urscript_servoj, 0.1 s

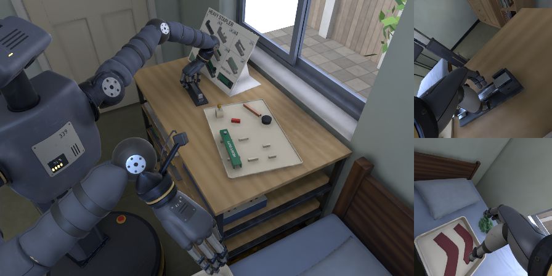R joints 98 18 -68 84 61 -98 59, 610 -38 310, 0 0 -100, 100 0 0, 96, tips 15 -12 123, 21 106 124, 4 106 125, -13 107 122, -28 104 102. L joints 32 105 -94 50 135 -94 162, 30 740 40, 1 -1 -100, 62 79 0, 40, tips 15 -19 125, 23 -74 126, 6 -74 126, -10 -40 66, -21 -39 58. Torso joints 603. Base. Camera 806 -273 880, -41 60 -69, 84 54 -3
servoj([1.7075, 0.3107, -1.1940, 1.4695, 1.0652, -1.7072, 1.0312]) # right
rq_move(0) # right
set_thumb([0.015, -0.012, 0.123]) # right
set_index([0.021, 0.106, 0.124]) # right
set_middle([0.004, 0.106, 0.125]) # right
set_ring([-0.013, 0.107, 0.122]) # right
set_little([-0.028, 0.104, 0.102]) # right
servoj([0.5541, 1.8395, -1.6443, 0.8796, 2.3631, -1.6399, 2.8228]) # left
rq_move(149) # left
set_thumb([0.015, -0.019, 0.125]) # left
set_index([0.023, -0.074, 0.126]) # left
set_middle([0.006, -0.074, 0.126]) # left
set_ring([-0.010, -0.040, 0.066]) # left
set_little([-0.021, -0.039, 0.058]) # left
set_torso([0.603])
set_base([0.000, 0.000, 0.0000])

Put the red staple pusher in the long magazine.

servoj([0.5521, 1.8494, -1.6326, 0.8854, 2.3571, -1.6479, 2.8252]) # left
set_ring([-0.010, -0.040, 0.065]) # left
set_little([-0.021, -0.039, 0.060]) # left
set_base([0.000, 0.000, -0.0004])
